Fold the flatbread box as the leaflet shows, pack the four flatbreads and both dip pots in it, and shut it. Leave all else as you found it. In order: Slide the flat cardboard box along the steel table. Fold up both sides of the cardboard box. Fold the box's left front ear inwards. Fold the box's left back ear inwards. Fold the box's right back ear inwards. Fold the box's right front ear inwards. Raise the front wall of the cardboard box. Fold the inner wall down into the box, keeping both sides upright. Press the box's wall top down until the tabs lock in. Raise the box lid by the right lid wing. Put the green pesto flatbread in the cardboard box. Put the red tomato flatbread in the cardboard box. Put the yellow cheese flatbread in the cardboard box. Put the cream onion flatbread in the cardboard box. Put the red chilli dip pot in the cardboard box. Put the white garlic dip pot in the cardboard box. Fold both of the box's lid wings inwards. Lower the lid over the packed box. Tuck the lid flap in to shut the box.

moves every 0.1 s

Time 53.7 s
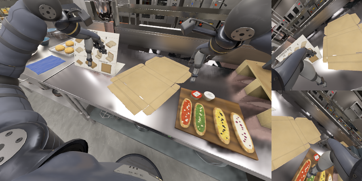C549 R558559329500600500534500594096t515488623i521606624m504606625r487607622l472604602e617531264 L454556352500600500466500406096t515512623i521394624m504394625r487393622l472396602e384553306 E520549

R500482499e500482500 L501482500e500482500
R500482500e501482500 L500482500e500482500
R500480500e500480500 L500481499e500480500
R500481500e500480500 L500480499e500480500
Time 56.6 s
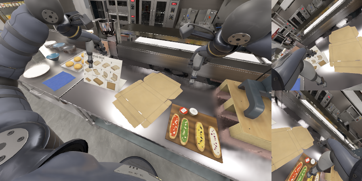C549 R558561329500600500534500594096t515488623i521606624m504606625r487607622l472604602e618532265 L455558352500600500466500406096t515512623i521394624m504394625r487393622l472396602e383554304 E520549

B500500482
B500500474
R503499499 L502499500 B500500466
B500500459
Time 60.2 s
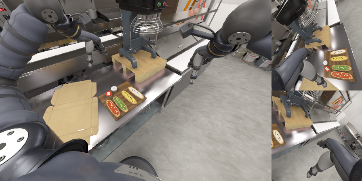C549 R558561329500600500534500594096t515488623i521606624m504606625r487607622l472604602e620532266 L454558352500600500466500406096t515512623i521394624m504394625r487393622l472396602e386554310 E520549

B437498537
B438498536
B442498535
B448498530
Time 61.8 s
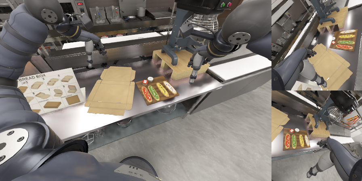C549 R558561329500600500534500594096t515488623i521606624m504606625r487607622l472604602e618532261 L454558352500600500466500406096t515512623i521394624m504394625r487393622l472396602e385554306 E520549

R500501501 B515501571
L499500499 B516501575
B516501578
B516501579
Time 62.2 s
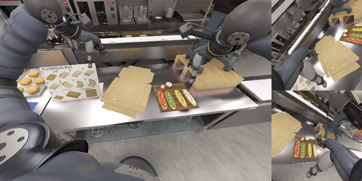C549 R558561329500600500534500594096t515488623i521606624m504606625r487607622l472604602e617532264 L454558352500600500466500406096t515512623i521394624m504394625r487393622l472396602e382554304 E520549

B517501580
B517501579
B516501576
B514501572
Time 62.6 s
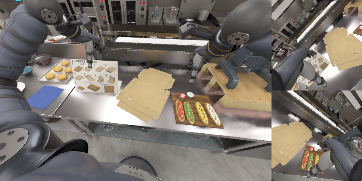C549 R558561329500600500534500594096t515488623i521606624m504606625r487607622l472604602e618532260 L454558351500600500466500406096t515512623i521394624m504394625r487393622l472396602e385554306 E520549

B513501566
B513501559
B511501551
B509500543
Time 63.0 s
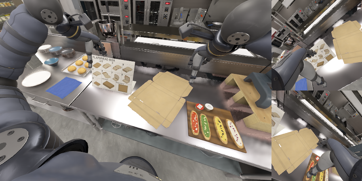C549 R558561329500600500534500594096t515488623i521606624m504606625r487607622l472604602e618532262 L454558351500600500466500406096t515512623i521394624m504394625r487393622l472396602e384554305 E520549

B507500533
L502499499 B505500523
R501499498 B503500513
R502499498
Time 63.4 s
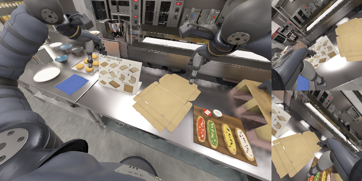C549 R558561329500600500534500594096t515488623i521606624m504606625r487607622l472604602e618532264 L455558352500600500466500406096t515512623i521394624m504394625r487393622l472396602e383554304 E520549

hold
hold
hold
L500500500
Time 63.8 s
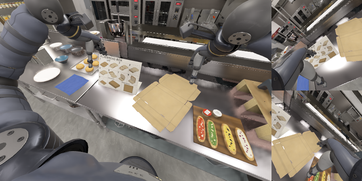C549 R558561329500600500534500594096t515488623i521606624m504606625r487607622l472604602e617532264 L454558352500600500466500406096t515512623i521394624m504394625r487393622l472396602e383554305 E520549

hold
hold
hold
E499500
E486505
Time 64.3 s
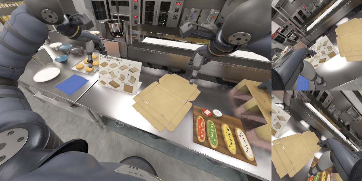C549 R558561329500600500534500594096t515488623i521606624m504606625r487607622l472604602e617532264 L454558352500600500466500406096t515512623i521394624m504394625r487393622l472396602e383554305 E520549

E459514
E431525
E416530
E422528
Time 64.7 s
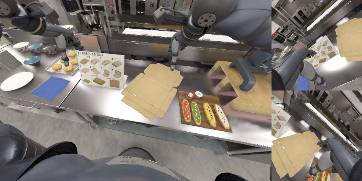C554 R533559341500600500511500599096t515488623i521606624m504606625r487607622l472604602e606530292 L427557339500600500489500401096t515512623i521394624m504394625r487393622l472396602e369552276 E506553

E448518
hold
hold
hold
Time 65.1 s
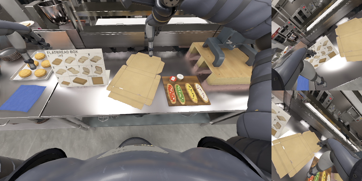C557 R513558346500600500493500600096t515488623i521606624m504606625r487607622l472604602e593529311 L409556325500600500507500400096t515512623i521394624m504394625r487393622l472396602e363551253 E496557

hold
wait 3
Li499500500m500507500r500502500
Li497500500m500533494r500520501l501508504
Li495500500m501555473r501551487l503537506
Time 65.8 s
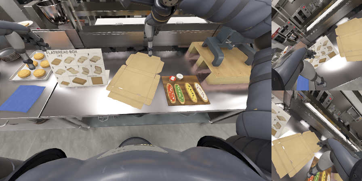C557 R513558346500600500493500600096t515488623i521606624m504606625r487607622l472604602e593529311 L409556325500600500507500400091t515512623i519394624m504417623r488407623l473401605e363551253 E496557

Li495500500m502550457r502562457l507561486
Lm502527461r502541448l506553460
Lr502515463l505526456
Lm500502493
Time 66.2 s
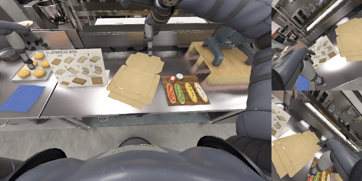C557 R513558346500600500493500600096t515488623i521606624m504606625r487607622l472604602e593529311 L409556325500600500507500400072t515512623i515395624m506456579r490460571l479462567e363551253 E496557

Lm500501495r500500498
Lm500500496r500500498
Rm500499500 Lr500500498l500500498
Ri498500500m500488501r500494501l500499500 Lr500500498
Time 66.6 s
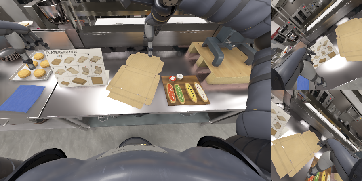C557 R513558346500600500493500600096t515488623i521606624m504605625r487607622l472604602e593529311 L409556325500600500507500400072t515512623i515395624m506456575r490461568l479462562e363551253 E496557

Ri496500500m500457488r500467498l502482507 Lr500500498l500500498
Ri495500500m502442464r502439474l505451500 Ll500500498
Rm502457455r502445453l507438474 Lr500499499
Ri498500500m502481466r504470452l505457454 Ll500499499
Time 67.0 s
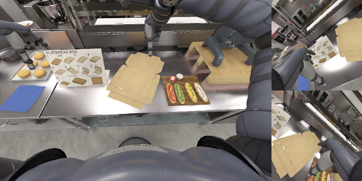C557 R513558346500600500493500600072t515488623i516604624m506546586r490542586l477543591e593529311 L409556325500600500507500400072t515512623i515395624m506456575r490460566l479462560e363551253 E496557

Rr502495472l503486462
Rm500498493r500500488l501500481
Rm500500495r500500495l501501493
hold
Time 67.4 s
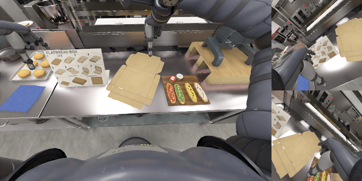C557 R513558346500600500493500600072t515488623i515605624m506544575r490540567l479539561e593529311 L409556325500600500507500400072t515512623i515395624m506456575r490460566l479461560e363551253 E496557

R499501499499500501500l500500498
R498504499497500502500
R495509498495501504500
R492514496492502506500
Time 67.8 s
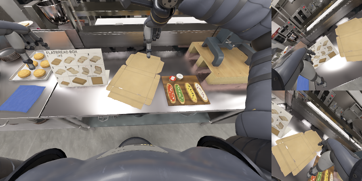C557 R512560345497600496493504600072t515488623i515606624m506544574r490540566l479539560e593531312 L409556325500600500507500400072t515512623i515395624m506456575r490460566l479461560e363551253 E496557

R489519493488503509500e499511503
R486523491485504511500e500513503
R483526489482505513500e499518504
R480527486478506515500e499522504
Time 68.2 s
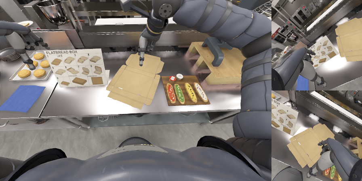C557 R505570341480595475497525597072t515488623i515606624m506544574r490540566l479539560e593537314 L409556325500600500507500400072t515512623i515395624m506456575r490460566l479461560e363551252 E496557

R478527484475509517500e500524503
R476526483472512518500e501527502
R475524482468514519500e500530502
R474522483464517519500e500535500
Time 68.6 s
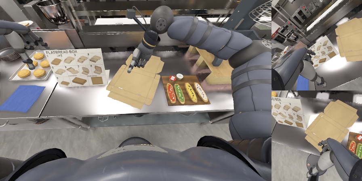C557 R491581331446561442500569573072t515488623i515606624m506544574r490540566l479539560e593549315 L409555325500600500507500400072t515512623i515395624m506456575r490460566l479461560e363551253 E496557

R473519486461520519500e500538498
R473517490457523518500e499540496
R475515496453526517500e500540493
R479516504450529515500e501540490
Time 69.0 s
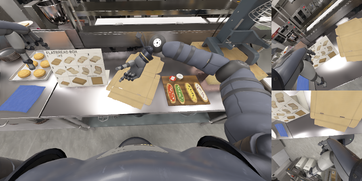C557 R478586328415501447493599513072t515488623i515606624m506544574r490540566l479539560e593566313 L409556325500600500507500400072t515512623i515395624m506456575r490460566l479461560e363551252 E496557

R483520513447530513500e502542486
R488526521443532512500e501544483
R495536528440533510500e502544479
R503550532437534507500e502543475
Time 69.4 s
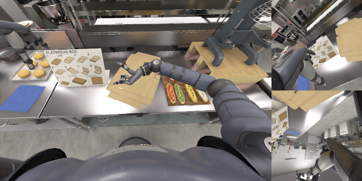C557 R474598341407466512466573440072t515488623i515606624m506544574r490540566l479539560e593585306 L409555325500600500507500400072t515512623i515395624m506456575r490460566l479461560e363551253 E496557

R511564533434535506500e502542471
R513564531436536507500e501537471
R508543529446534508500
R502517527458530508500
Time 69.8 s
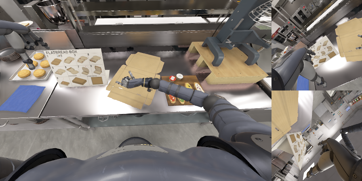C557 R479622357434499575425503434072t515488623i515606624m506544574r490540566l479539560e592601295 L409555325500600500507500400072t515512623i515395624m506456575r490460566l479461560e363551253 E496557

R500505523463528508500
R502505518464526508500
R505508512464525508500
R508512507464524508500
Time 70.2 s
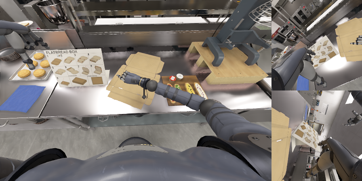C557 R482628365464540584409466477072t515488623i515606624m506544574r490540566l479539560e590605291 L409556325500600500507500400072t515512623i515395624m506456575r490460566l479461560e363551253 E496557

R510517501464523508500e493510493
R511519496465523507500e494508494
R513520492466523505500e495506495
R515520490468522504500e496504498
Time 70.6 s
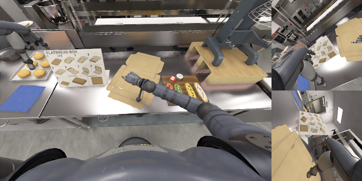C557 R488639362484578560414459530072t515488623i515606624m506544574r490540566l479539560e588609289 L409556325500600500507500400072t515512623i515395624m506456575r490460566l479461560e363551253 E496557

R517519489470522503500e498502500
R518517487472522501500e498501501
R518514485475521500500e498500501
R518513483477521499500e499499501
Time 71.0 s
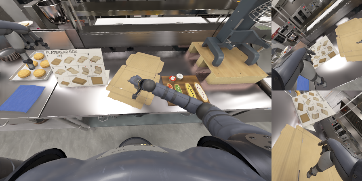C557 R496647354497596527432478570072t515488623i515606624m506544574r490540566l479539560e587610289 L409555325500600500507500400072t515512623i515395624m506456575r490460566l479461560e363551253 E496557

R517512482479520499500e499499502
R516509482481518498500e498499502
R515507482482517497500e498500502
R513505482484516497500e498500502
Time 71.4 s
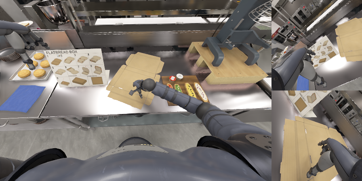C557 R503651345503600498454503589072t515488623i515606624m506544574r490540566l479539560e586610289 L409556325500600500507500400072t515512623i515395624m506456575r490460566l479461560e363551253 E496557

R512503484487514497500e499500501
R511502485489512497500e499499501
R510502486490510497500e499500501
R509501489492509497500e499500501
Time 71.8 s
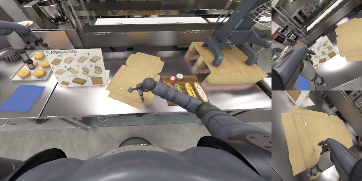C557 R508652339505598483469518593072t515488623i515606624m506544574r490540566l479539560e586610289 L409556325500600500507500400072t515512623i515395624m506456575r490460566l479461560e363551253 E496557

R507500491494507498500e499500501
R505500493496505498500e499499501
R503500495497503498500
R501500497498502499500
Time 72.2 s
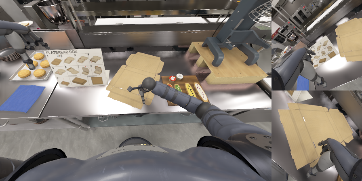C557 R510652335506597475478526594072t515488623i515606624m506544574r490540566l479539560e586609290 L409556325500600500507500400072t515512623i515395624m506456575r490460566l479461560e363551253 E496557

R501500499
hold
hold
hold
L503506502500502500500
